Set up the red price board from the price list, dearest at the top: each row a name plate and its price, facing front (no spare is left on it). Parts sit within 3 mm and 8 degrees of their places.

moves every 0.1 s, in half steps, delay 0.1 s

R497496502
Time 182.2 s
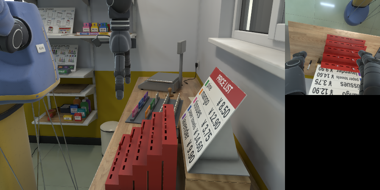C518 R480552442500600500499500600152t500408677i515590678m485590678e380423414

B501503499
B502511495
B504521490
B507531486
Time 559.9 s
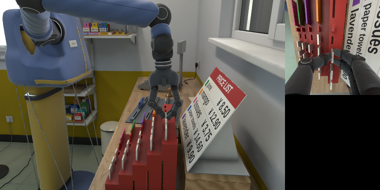C518 R518586462507600499599493489000t500488676i515510677m485511677e405479467

hold
hold
R498498504t500512494i500489495m500491496
Rt500500501i500499500m500499500
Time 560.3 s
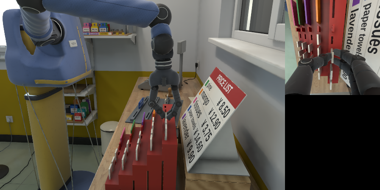C518 R519586462507600499599493489000t500488676i515510677m485511677e406478467

R498496504t500499500i500501500m500501500
R498494504t500498500i500503500m500503500
R498488504t500497499i500504499m500504499
R498478504t500492500i500509500m500508500
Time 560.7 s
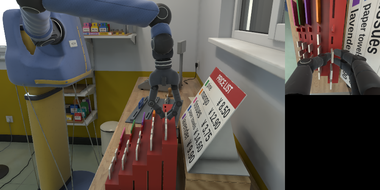C518 R519586462507600499599493489005t500486676i515513678m485514678e406478467

R499466510500498500500t500490500i500510500m500509500
R501460518500492500500m500507501
R504468535500482500500
R507482549500474500500e516486512
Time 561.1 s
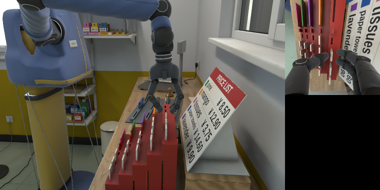C518 R519579466507600500600493496024t500476676i515523678m485522678e405475468

R508492558500468500500m500501500
R510494561500464500500
R507496560500462500500
R506498559500462500500
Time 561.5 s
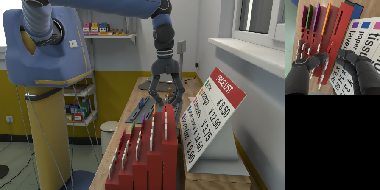C518 R521578477507600501598493518025t500475676i515523678m485523678e407473469

R507498556500462500500e523492512
R509498555502462499500e524490514
R508498553502462499500
R506502550500464500500
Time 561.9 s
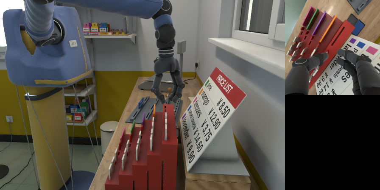C518 R524579489507600504587493549025t500475676i515523678m485523678e412470472

R507502552500462500500
R507502552501462502500
R506502550501464502500
R507502549500464500500e525492515
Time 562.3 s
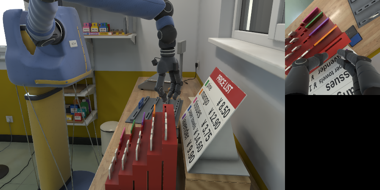C518 R525580499505600505572493569025t500475676i515523678m485523678e416469474

R506502547502462499500e522492515
R505502548502462499500e525494515
R505506548500462500500
R506506547500462500500
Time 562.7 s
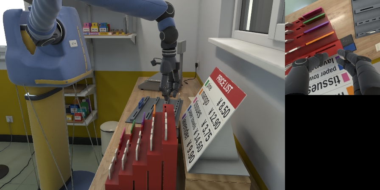C518 R527581509503600507550493586025t500475676i515523678m485523678e420467478

R506506547500462500500
R506506547500462500500
R506510547502464499500
R506512547502464499500e528524509
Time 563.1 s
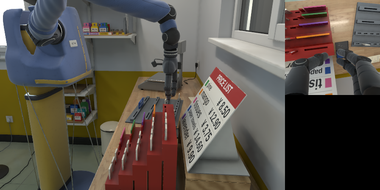C518 R529584518501600507523493597025t500475676i515523678m485523678e426465482

R506512547500462500500e531526510
R507514544500462500500e532514516
R508514546500464500500e534504522
R509516548500464500500e536502526
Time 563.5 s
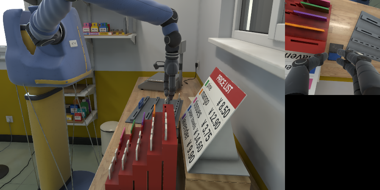C518 R531587528499600508495492600025t500475676i515523678m485523678e432468485

R509516548500462500500
R508518546500462500500
R508520546502464499500
R509520548502462499500e534520519
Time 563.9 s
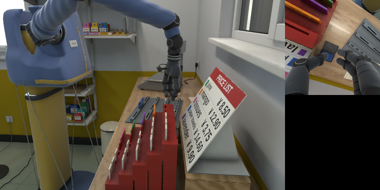C518 R534592539497600507464492593025t500475676i515523678m485523678e442468492

R510520550500462500500e535530517
R510522550500464500500e538528522
R508524551500464500500e538516529
R509524552499462498500e538508534
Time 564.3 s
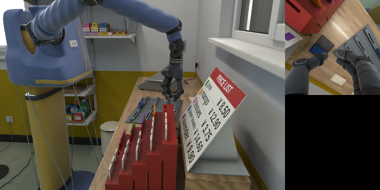C518 R536598549495600506440492579025t500475676i515523678m485523678e449471497

R509526555499462498500e540508537
R509526555500462500500
R510528554500462500500
R511530556502464499500
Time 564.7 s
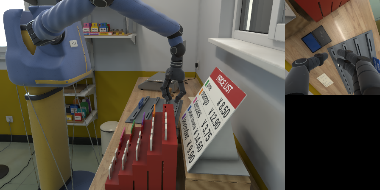C518 R539604560493600504419492559025t500475676i515523678m485523678e458472506

R511534558502464499500
R512536560500462500500
R512536560500466500500
R511536558499470498500e538542534
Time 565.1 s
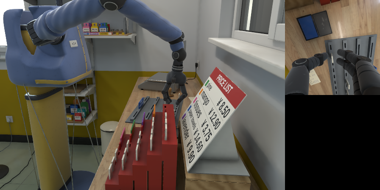C518 R541611571492600503408492537025t500475676i515523678m485523678e465475514

R507536552501480497500e532550523
R506534543
R504528530500498500500
R501522518
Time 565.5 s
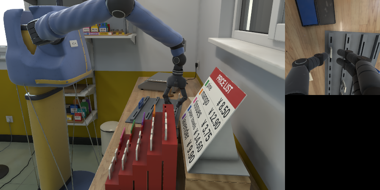C518 R543620581492600502404492526025t500475676i515523678m485523678e472482520

R501514509
R499506503
R498500501
hold
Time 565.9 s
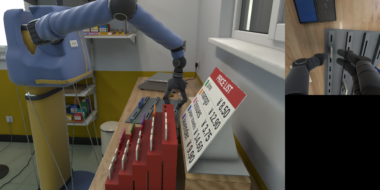C518 R544623582492600502404492526025t500475676i515523678m485523678e474485522

hold
R501508502t500504500i500496500m500495500
R502520499
R500526500i500496500
